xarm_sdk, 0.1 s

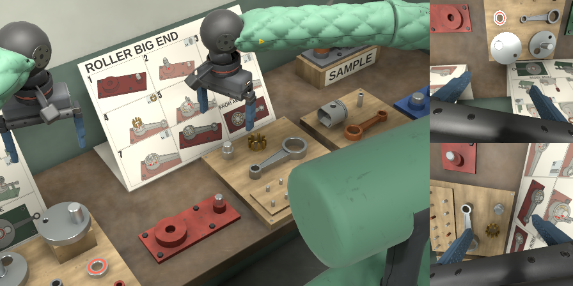R 719 58 983, 0 0 -100, 80 60 0, 110. L 629 431 1083, 2 5 -100, -2 100 5, 110. Camera -211 351 1743, 73 -21 -65, -31 -95 -5
right.set_servo_cartesian([718.7, 58.3, 982.9, 179.9, 0.1, 127.2])
right.set_gripper_position(850)
left.set_servo_cartesian([628.8, 431.1, 1083.1, 177.4, 1.1, -178.9])
left.set_gripper_position(850)

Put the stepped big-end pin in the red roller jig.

right.set_servo_cartesian([714.7, 59.2, 969.0, 180.1, -0.5, 127.0])
right.set_gripper_position(541)
left.set_servo_cartesian([628.4, 431.6, 1082.7, 177.3, 1.0, -179.0])
